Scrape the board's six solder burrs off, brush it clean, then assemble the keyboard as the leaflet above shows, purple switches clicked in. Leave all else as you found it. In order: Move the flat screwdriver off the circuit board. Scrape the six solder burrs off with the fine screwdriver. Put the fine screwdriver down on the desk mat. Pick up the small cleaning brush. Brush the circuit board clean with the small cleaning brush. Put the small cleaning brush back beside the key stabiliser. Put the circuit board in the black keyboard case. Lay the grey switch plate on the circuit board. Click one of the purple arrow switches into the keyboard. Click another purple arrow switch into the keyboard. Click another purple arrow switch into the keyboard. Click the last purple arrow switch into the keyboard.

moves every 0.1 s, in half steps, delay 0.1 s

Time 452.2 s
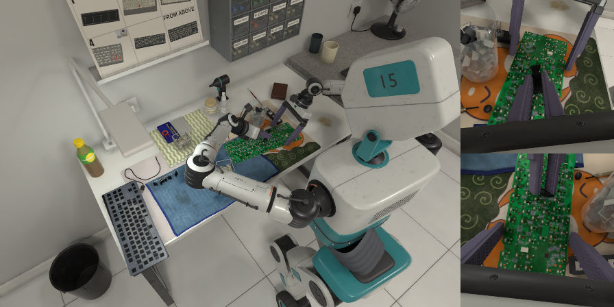C551 R554752481454586479458500591119e659693484 L539744474564567536566474430016e475680381

R509500487500488500500
R511500485500488500500
R511500485500488500500
R511500487500488500500
R509500489500490500500
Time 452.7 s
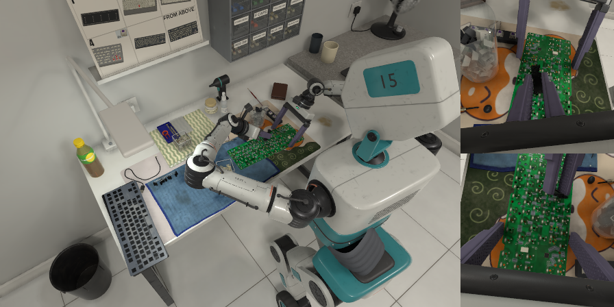C551 R556752478456586474449500586119e660693483 L539744474564567536566474430016e475680381

R505500492500492500500
R504500496
R502502498500498500500
hold
hold
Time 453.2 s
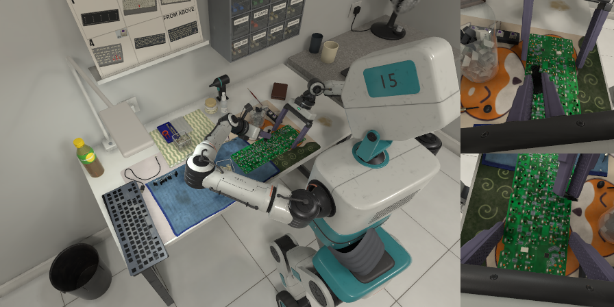C551 R558752476458586471444500583119e661694483 L539744474564567536566474430016e475680381

L506502494509502509500
L511504485519502519500
L516504477528502528500e496458470
L518504473534504532500e502440474
L518500477528504526500e507444485
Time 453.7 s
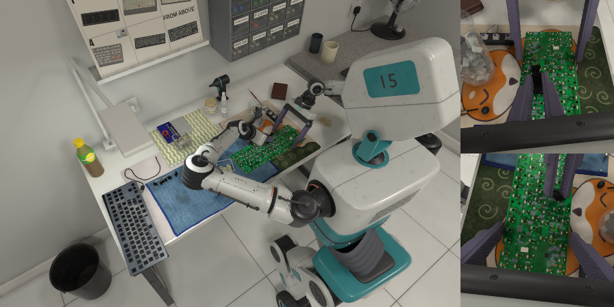C551 R558752476458586471444500583119e661694483 L542745471553570547568498426016e474675377

L513500483519502519500e510456495
L509502487517502517500e512462501
L511504487513504513500e508478501
L509510489511502509500e498504498
L504510496509500507500e492516495
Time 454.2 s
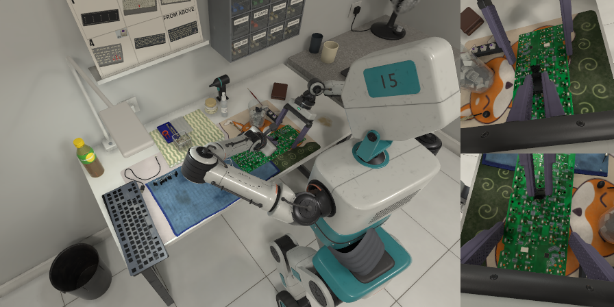C551 R558752476458586471444500583119e661694483 L546746466543569558564522426016e476663375

Le496510498
hold
L500500500
hold
L500502500
L498506502
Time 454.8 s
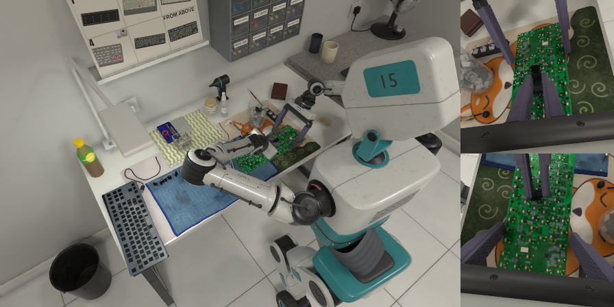C551 R558752476458586471444500583119e661694483 L546747465542568560563526427016e476665374

L496508504e494518498
L498506502e492524495
L498506500e494516494
Le498504498
hold
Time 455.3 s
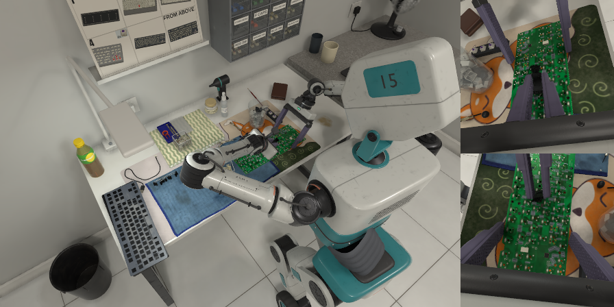C551 R558752476458586471444500583119e661694483 L546748466542568560563526427016e474669374

hold
L496506502
L492506505e498510500
L490504507e494514494
L490506507e496514498
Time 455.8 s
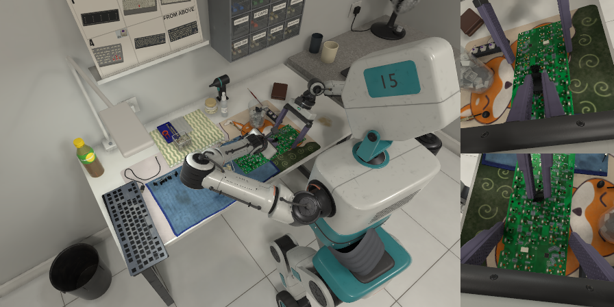C551 R558752476457586471444500583119e661694483 L545748466542568560563525427016e474669374

L492506507e498512500
L490506507e498514500
L491504509e498510500
L491506509e498510500
L493506509
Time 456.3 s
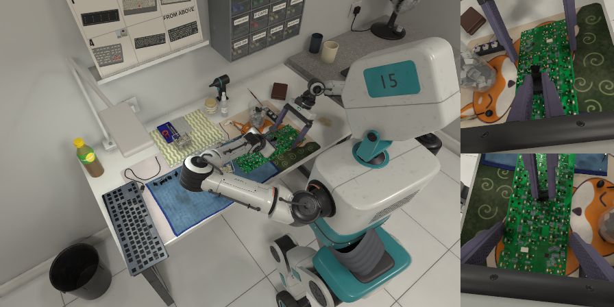C551 R558752476458586472444500583119e661694483 L544748468542568560563525427016e474672373

L491506509
L491506509
L490506507
L492506507
L492506507e496512498
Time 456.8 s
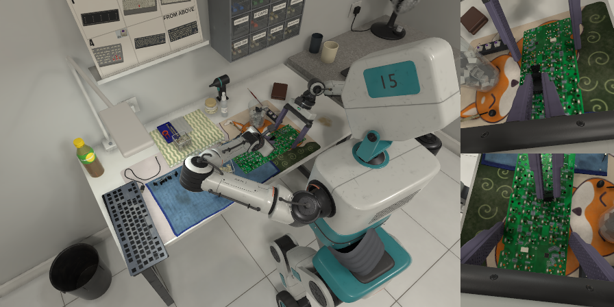C551 R558752476457586472444500583119e661694483 L543748469542568560563525427016e474672373

L491506509e496516498
L489506511e496514498
L489506511
L489506509
L492506507
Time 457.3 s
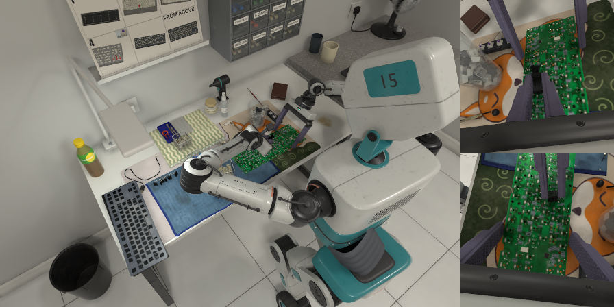C551 R558752476457586472445500583119e661694483 L541748471542568560563525427016e473674373

L490506507
L490506507
L492506507
L492506507
L492506507
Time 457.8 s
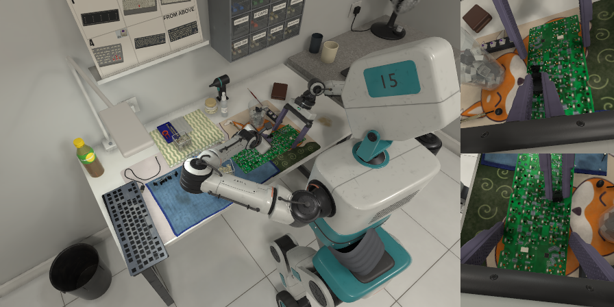C551 R558752476457586472445500583119e661694483 L540748472542568560563526427016e473675373

L492506507
L491506509
L491506509
L492506507
L492506507
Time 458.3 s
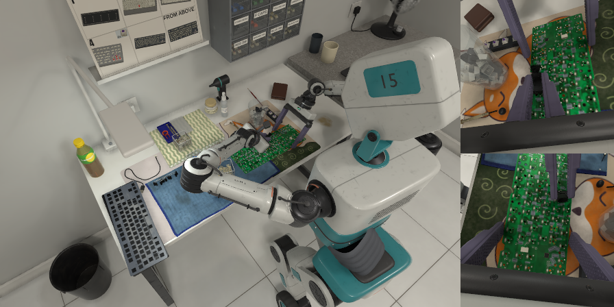C551 R558752476457586472445500583119e661694483 L539748474542568560563525427016e473675374

L490506507
L490506507
L492506507
L494506504
hold
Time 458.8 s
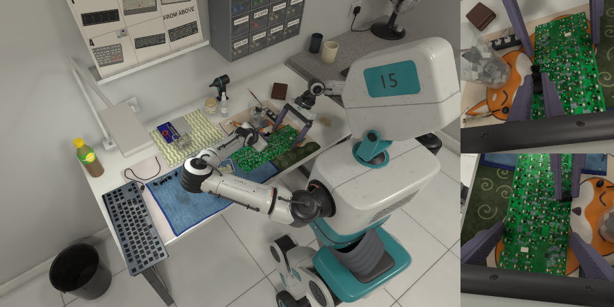C551 R558752476457586472445500583119e661694483 L537748475542568560563526427016e473676374

hold
L494504504
hold
L500500498
L506496494
L507498491
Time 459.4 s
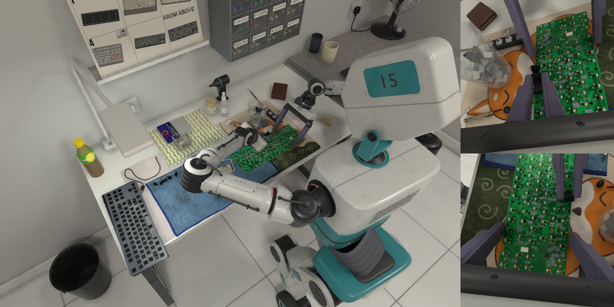C551 R558752476457586471444500583119e661694483 L537748476542568560563526427016e473676374

R500502500 L506504494
L500508498
L498506502
L496506504
L494506506
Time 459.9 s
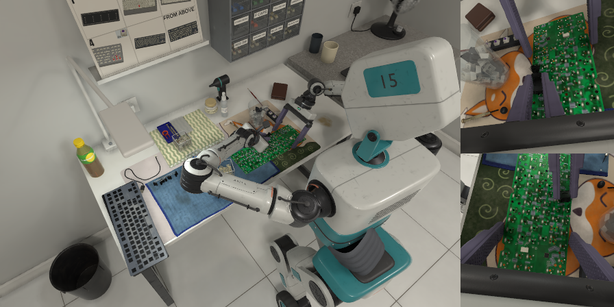C551 R558752476458586471444500583119e661694483 L538748474542568560563526427016e473675374

L493506509
L493506509
L493506509
L493506509
L492506507
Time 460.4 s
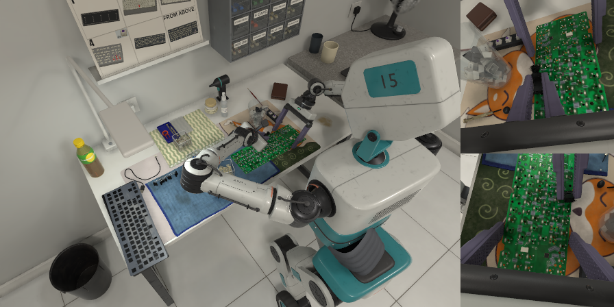C551 R558752476458586471444500583119e661694483 L537748476542568560563526427016e473676375

L492506507
L492506507
L492506507e502498506
L492506507e502498506
L492506507e500500502
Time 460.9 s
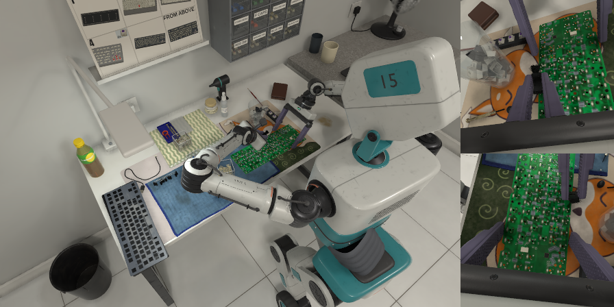C551 R558752476457586471444500583119e661694483 L536748477542568560563526427016e473676375

L492506507e500502502
L492506507e500500502
L492506507
L492506507
L492506507
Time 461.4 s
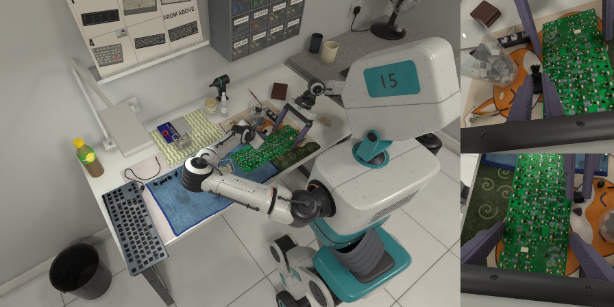C551 R558752476457586471444500583119e661694483 L534748479542568560563526427016e474677376

L492506507
L492506507
L494502506
L494498506
L494496506
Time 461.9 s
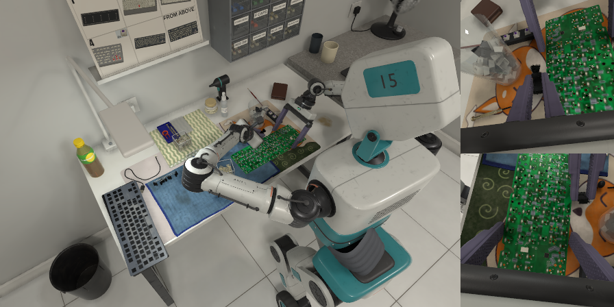C551 R558752476458586471444500583119e661694483 L533749481542568560563526427016e474678376

L496486504
L498478502
L500482502
hold
hold
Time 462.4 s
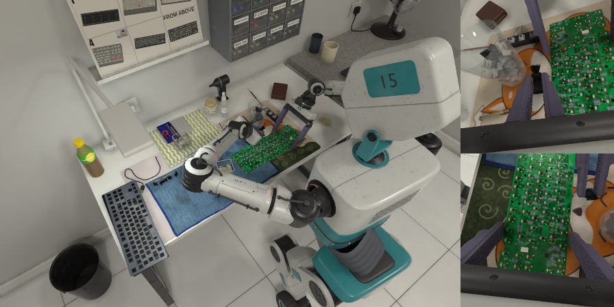C551 R558752476458586471444500583119e661694483 L532745482542568560563526427016e473677376

hold
L511502491489502493500
L527504478479506483500
L540504467468508476500
L549502461462510470500
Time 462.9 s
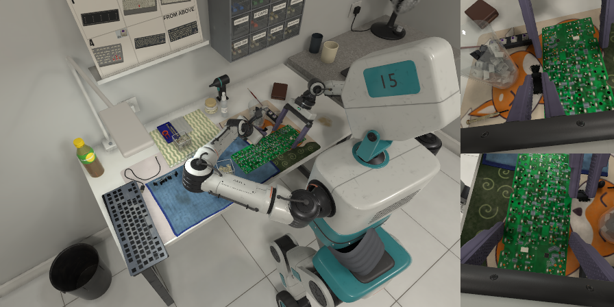C551 R558752476458586471444500583119e661694483 L536745478549571551563512423016e474679377

L550500463464510470500e508520526
L542500467468510474500e510514527
L529504478477508482500
L517510487487504489500
hold
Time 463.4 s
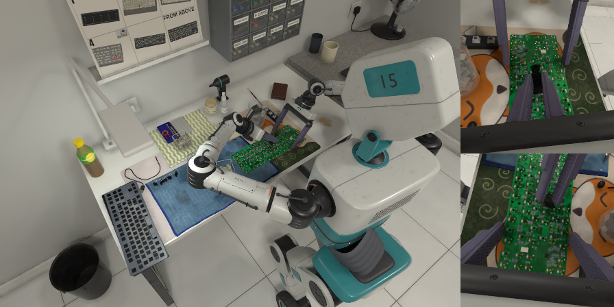C551 R558752476458586471444500583119e661694483 L547746470568568526555476420016e476684383

L502502498
L500500500500500500500
hold
L500502500
L500506500
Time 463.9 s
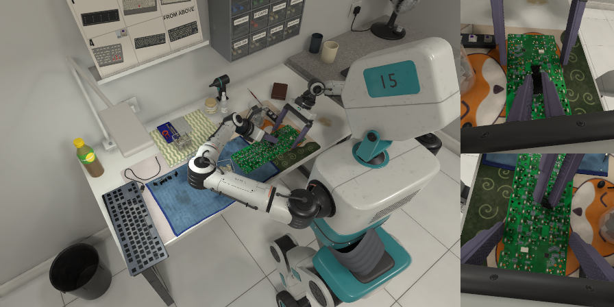C551 R558752476458586471444500583119e661694483 L547747469569568525555474420016e476685383

L500510498
L500510498
L502508496
hold
hold
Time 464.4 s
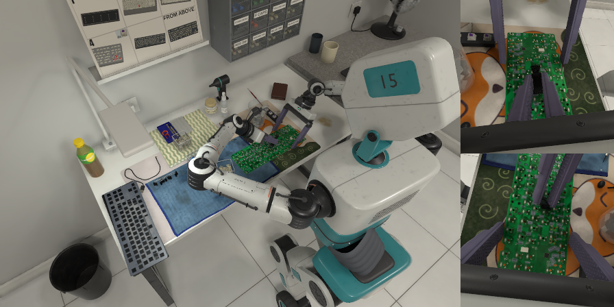C551 R558752476458586471444500583119e661694483 L547748469569568526555475420016e475686383

hold
L502506494
L501506492
L503506492
L503506490
L505506490
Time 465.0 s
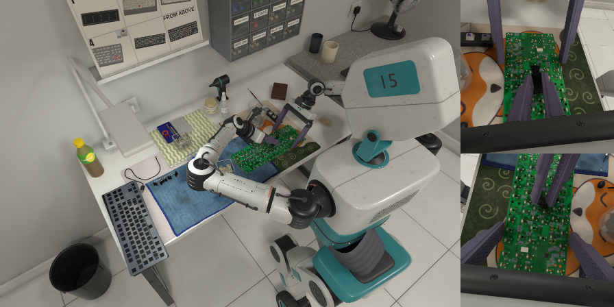C551 R558752476458586471444500583119e661694483 L548748468569568526555475420016e475686382

L505506492
L505506492
L503506490
L505506490
L505506490
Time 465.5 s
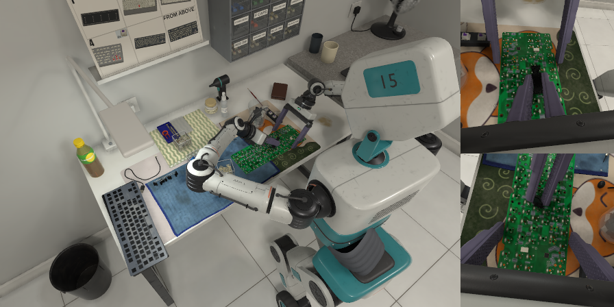C551 R558752476458586471444500583119e661694483 L549748467569568526555475420016e475686381

L505506492
L505506492
L505506490
L505506490
L505506492
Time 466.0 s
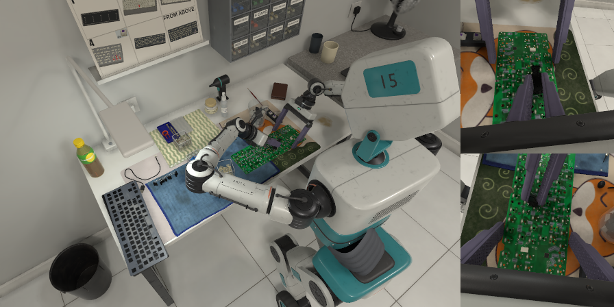C551 R558752476458586471444500583119e661694483 L550748465569568526555475420016e474685380

L505506492
L505506492
L505506490
L505506490
L505506490
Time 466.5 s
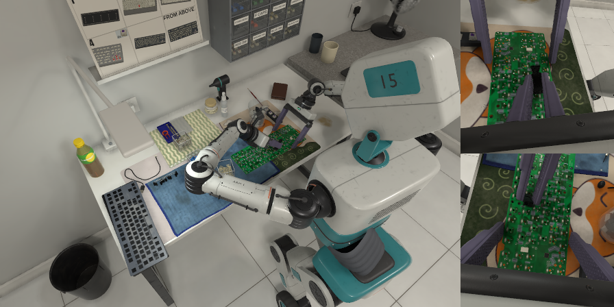C551 R558752476458586471444500583119e661694483 L551748463569568526555475420016e474685379

L505506490
L505506490
L505506492
L505506492
L505506492
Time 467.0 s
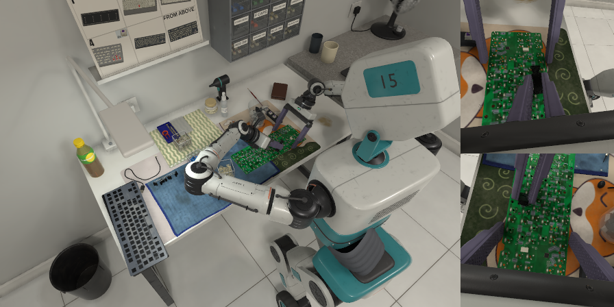C551 R558752476458586471444500583119e661694483 L552748462569568526555475420016e474685378

L505506490
L505506490e500496498
Re498494500 L505506492e502492502
L505506492
L505506490
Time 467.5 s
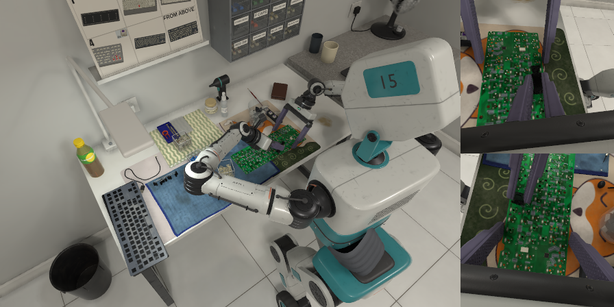C551 R558752476458586471444500583119e661693483 L553748460569568526555475420016e473684378

L505506490
L505506490
L505506490
L505506492
L505506492
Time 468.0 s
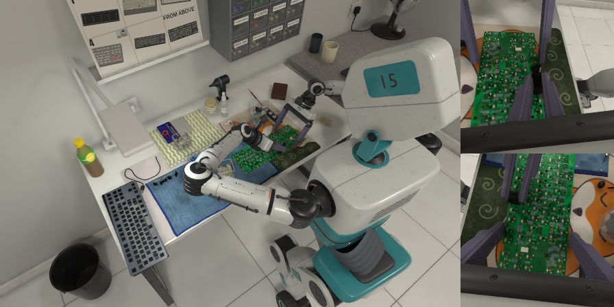C551 R558752476458586471444500583119e661693483 L554748458569568526555475420016e473684377

L505506490
L505506490
L505506490
L505506490
L505506492
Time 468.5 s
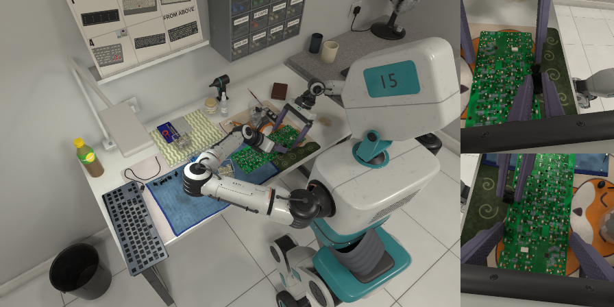C551 R558752476458586471444500583119e661693483 L555748457569568526555475420016e473683376

L505506492
L505506490
L505506490
L505506490
L505504492
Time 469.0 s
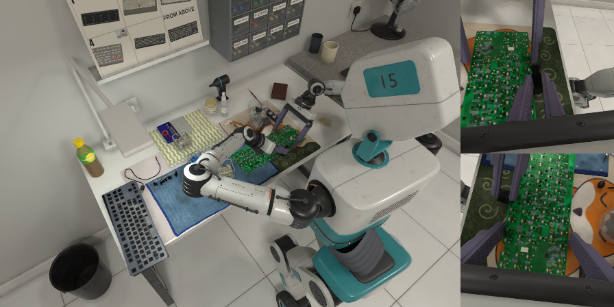C551 R558752476458586471444500583119e661693483 L557748454569568525555474420016e473683375

L504496494
L504486496
L502478498
L500482500
L500494500
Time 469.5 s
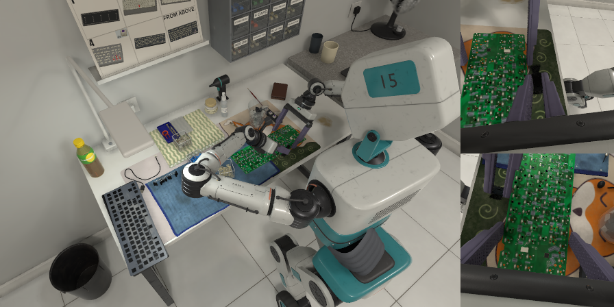C551 R558752476458586471444500583119e661693483 L558745453569568525555474420016e472682374

hold
hold
L497500512508508503500
L496502524516518507500
L492502535525526510500
L491502543533530512500e508512526
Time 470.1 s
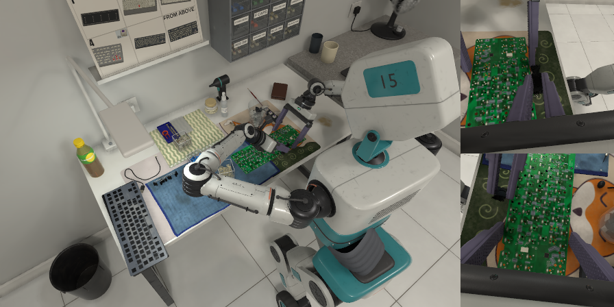C551 R558752476458586471444500583119e661693483 L557745456569568525549481415016e473683376

L489502547537532514500e510510527
L491502547537532514500
L491502543533528512500
L492502537527524510500
L494506524518516507500
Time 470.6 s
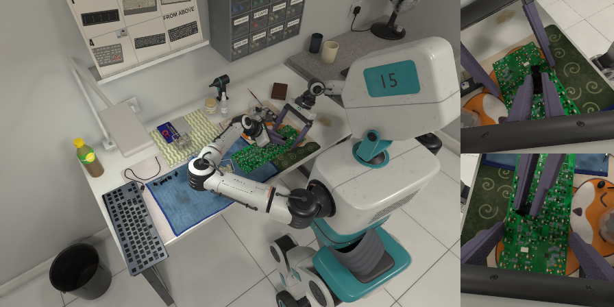C551 R558752476458586471444500583119e661693483 L555745468568568526522515404016e476687384

L497512514512508503500
L498508506506504502500
hold
hold
hold
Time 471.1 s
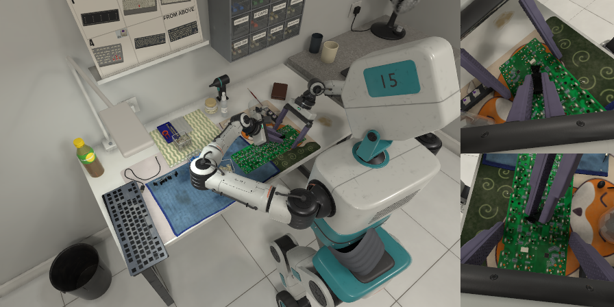C551 R558752476458586471444500583119e661693483 L554747472568568527513525404016e477690386

L500504500
L500508500
L500508500
L500506500
hold
hold
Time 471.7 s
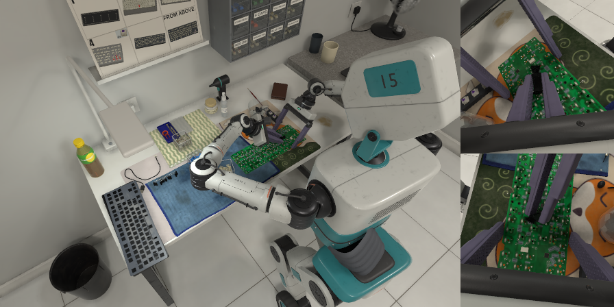C551 R558752476458586471444500583119e661693483 L554748472568568527513525404016e477690386

L500506496
L500506494
L499506490
L499506488
L501506490
L501506490
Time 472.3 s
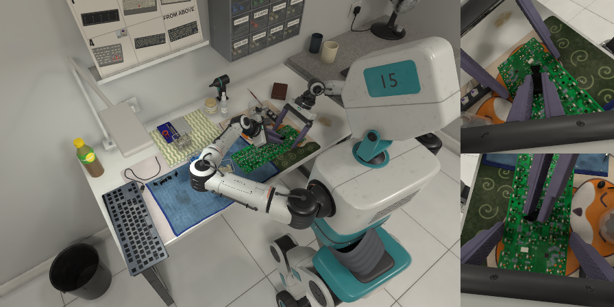C551 R558752476458586471444500583119e661693483 L554748470568567528513526404016e476691385

L501506488
L501506488
L501506490
L501504490
L501504488
